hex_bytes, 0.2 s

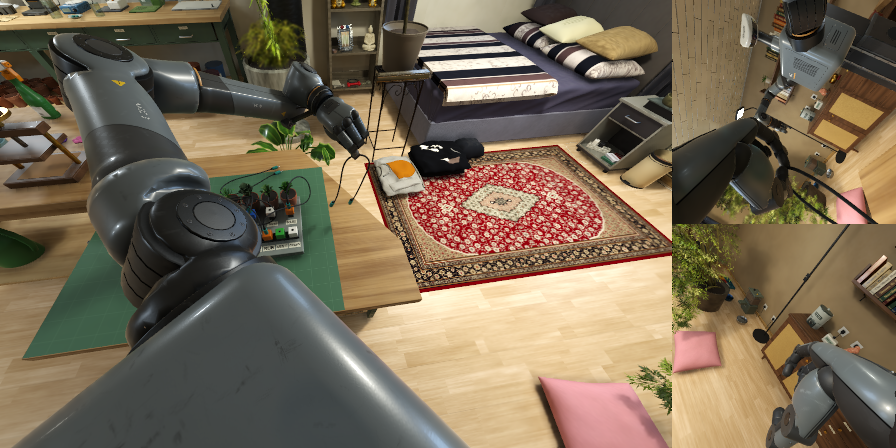R 480 323 -55, -1 100 -1, 58 0 -82, 28, tips 17 16 108, 27 77 109, 6 44 75, -13 40 67. L 52 325 422, 61 72 -32, -25 56 79, 0, tips 17 -39 108, 24 -51 109, 6 -45 63, -14 -43 56. Base. Head 43 54. Camera 621, 0 81 58, 100 0 0

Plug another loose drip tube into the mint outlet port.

800800800800800800B5A80080080080080080080080080080080080087F7928CE92A8F08E2FFF800800800800800800800800800800800800800800800800800
